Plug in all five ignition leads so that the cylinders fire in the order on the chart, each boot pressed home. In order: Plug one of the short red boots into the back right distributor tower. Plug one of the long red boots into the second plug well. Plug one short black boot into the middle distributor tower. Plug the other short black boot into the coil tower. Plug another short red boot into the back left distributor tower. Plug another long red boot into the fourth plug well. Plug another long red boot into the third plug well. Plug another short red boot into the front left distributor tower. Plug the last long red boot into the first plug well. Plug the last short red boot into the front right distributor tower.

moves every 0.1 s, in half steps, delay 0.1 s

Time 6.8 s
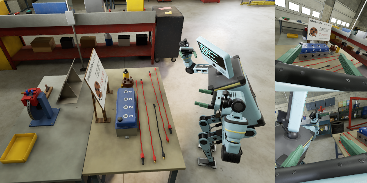C540 R607686581501507400400495498110e637752641 L584677445411506544544498590110e632744389

hold
R500496500 L500496500
R502488499e505486505 L502488499e494490502
R502478499e510474508 L502478499e492482502
R502470499e512464507 L502470499e494472502
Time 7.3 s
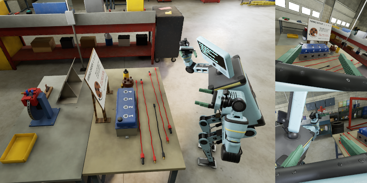C540 R607684580501507400400495498110e637751642 L584675445411506544544498590110e632742389

R500462500e510456508 L502462499e494464502
R500452500e508448506 L500452500e494454500
R500444500501500502500e504442505 L500444500501500502500e493444498
R500452500e505450503 L500452500e496454499
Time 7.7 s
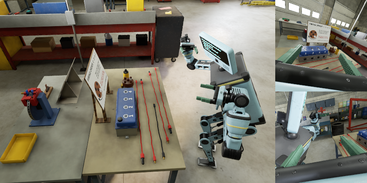C540 R607675580502507400400495498110e639741643 L585665445411506544544498590110e630734389

R500458500e507454502 L500458500e498458501
R500458500e507454502 L500458500e498458501
R500460500e506458500 L502460499e498460501
R500458500e506458500 L502460499e500460500
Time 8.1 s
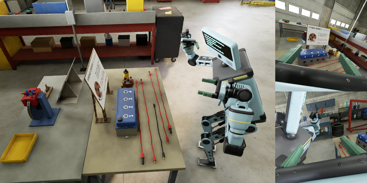C540 R607665580502507400400494498110e640730644 L585655445411505544544498590110e629724389

R500458500e506456500 L500460500e500460500
R502460499e508458500 L502460499e500462500
R502460499e508456500 L502458499e500460500
R502456501e508454500 L502456499e500458500
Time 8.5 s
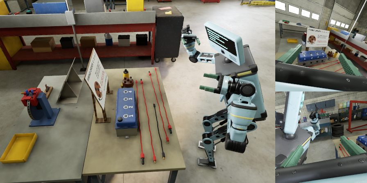C540 R607656580502507400400494498110e642720644 L585646445411505544544498590110e629715389

R501458502e510454499 L500460500e502460501
R500460500e512454497 L500460500e502462501
R501456498501500502500e512450497 L502456499501500502500e502458501
R501456498e512450497 L502456499e502460501
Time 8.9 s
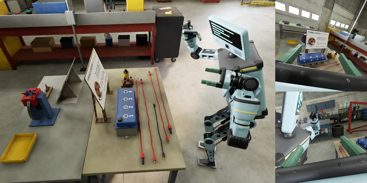C540 R608646580502507400400494498110e644710643 L585637444411505544544498590110e630706389

R500458500e514452496 L502458499e504460501
R501460502e515452496 L502460501e504460501
R500462500e517452495 L501462502e507462502
R498464501e519452493 L498464501e507462502
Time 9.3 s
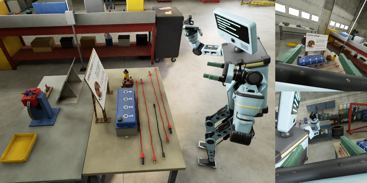C540 R608637580502507400400493498110e647699643 L586627444410504544544498590110e630697389

R498470501e523454492 L498468501499500498500e507466504
R496480501499502498500e526460491 L496478501e510476508
R494490502e521474492 L494490502499500498500e506486507
R492504502499500496500 L492502502499500496500e501496504
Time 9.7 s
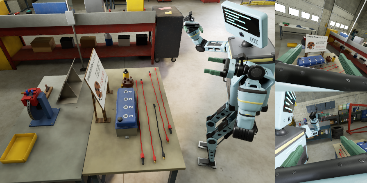C540 R608630580501507400400494498110e652689641 L585621445411505544544498590110e632690390

L494504502
R500496500
hold
hold
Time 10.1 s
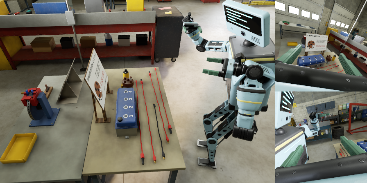C540 R606632581502506400400496498110e653688640 L584622445411507544544498590110e632690390

hold
B506500504
B517501511
L494500502 B529501518
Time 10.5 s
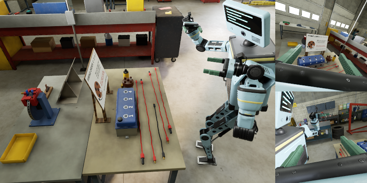C540 R605631580502506400400495497110e651688640 L584622444410506544543498590110e632689390

B540502525
B549503531
B556504536
B561504539
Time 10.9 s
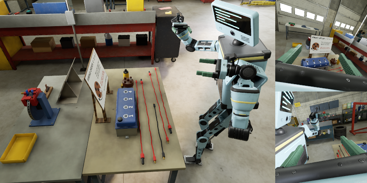C540 R582632577511506401401495489110e627688641 L572622440407507536536498593110e626690390

B564504541
B564504542
B563504541
B559504538
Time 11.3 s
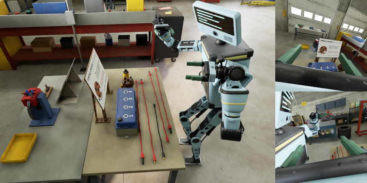C540 R548632569523506403403496477110e585688638 L555622432403507524524498597110e615689389

B553504534
B546503530
B537502524
B526501517
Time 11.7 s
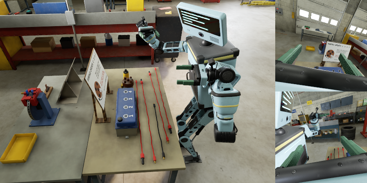C540 R521632559533506406406496467110e550688631 L542622423401507514514498599110e606689387

B514501509
hold
hold
hold
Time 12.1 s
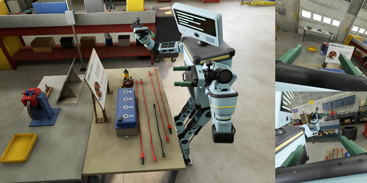C540 R515632556535506407407495465110e539688628 L540622421401507512512498599110e603689386

hold
hold
hold
hold
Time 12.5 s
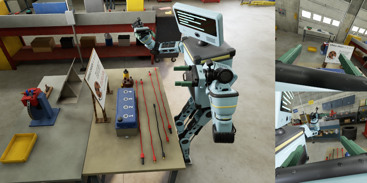C540 R516632556535506406406495465110e540688628 L540622421401507512512498599110e604689386

hold
hold
R498500501
R498504501502500499460 L500504500499502498460
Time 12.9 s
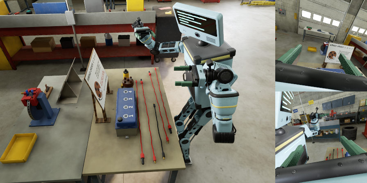C540 R516631556535506406407495465110e539688628 L540622421401507512512498599110e604689386

R501514504506500500460 L500512500497504497460
R500528508511502503460 L498524499494506493460
R497544513518502505460 L495538497492510488460
R496560518526504505461 L495552497488514480460
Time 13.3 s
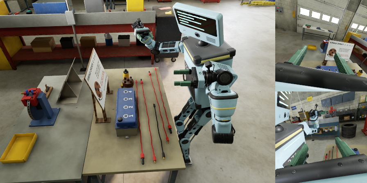C540 R516636557534513407406496465073e540688629 L540626421402511515515500599073e603691386

R495574520533504506500 L495564495485518477464
R496580524535504507500 L494570493483520476500
R496584524537504507500 L494572493483520476500
R496584524537504507500 L495572495482520474500
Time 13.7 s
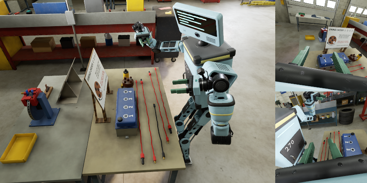C540 R515652562530536412405500468041e544688635 L538640420408530526529507595061e604697389

R496582524535504507500 L493574496484520473500
R494582524536504509500 L492574494484520473500
R494584524538504508500 L494572493483520476500
R496582524537504507500e518486528 L494572493483520476500e520500499
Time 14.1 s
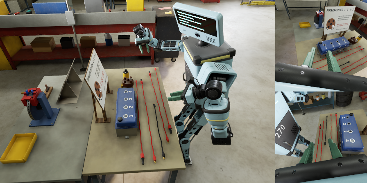C540 R514670567524560424404503471041e548688641 L537656418421551534546512588034e606700390

R497582526537504507500e520482530 L495574495482520474500e533486491
R495582526536504509500e516490521 L495572495482520474500e528482490
R494582524536504509500e513490519 L494572493483520476500e520484490
R494584524537506507500e511486518 L494572493485520475500e524474487
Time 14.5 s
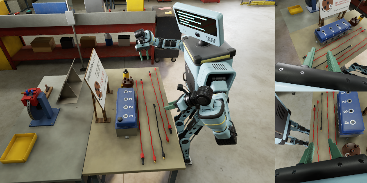C540 R513689572518580443403505475041e552685646 L535672417438569538561512578034e611699389

R495582526537506507500e509492512 L496572493484520473500e521466486
R497580526535504507500 L496570493483520476500e511466487
R497584526535504507500 L494572493483520476500
R496584524537504507500 L494572493483520476500
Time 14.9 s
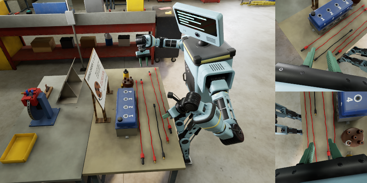C540 R512707578512593466402506480041e554684648 L534688416459584536574508566034e615693386

R494580524538504508500 L494572493481520476500
R496580524538504508500e496498495 L494572493480518479500
R497580526535504507500e495496495 L494570493478518481500
R495578528535504507500 L494570493475518484500
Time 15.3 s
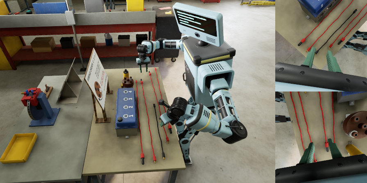C540 R511725583506600493401505485041e553686647 L532704414479594528584503554034e614684383

R495580528537504507500 L494574493472518487500
R492572533536504509500 L494568491471518491500
R493564541533504508500 L495566491473518493500e457356501
R492554546531504506500 L495564491473516493500e434374518
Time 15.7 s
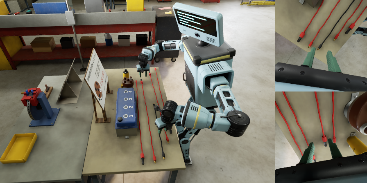C540 R509741590501598520401503489041e551690644 L531720412492599509591504541034e609663381

R492546548529504507500 L492566494473518491500e416412527
R491534544524502506500 L490566492471518491500e411442530
R494524533519502503500 L489568491471518491500
R495514520511502503500 L486566487471518491500
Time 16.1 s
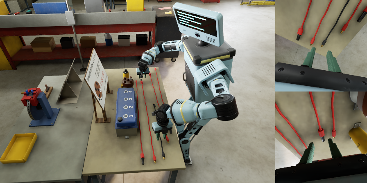C540 R507750599498592539400501492041e551692643 L529735411499599488596504527034e592642386

R498506509 L478560481471520491500
R501500502502500499500 L473550476473518493500
R500500500 L470542475475516492500
L473532476479514493500
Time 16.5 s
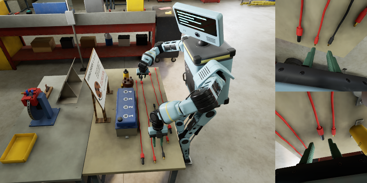C540 R507752601497591542400500493041e551693642 L524747407502594467599502513034e571640396

L479520483486510495500e466518520
L487512489491506498500e485516506
Le494510502
hold
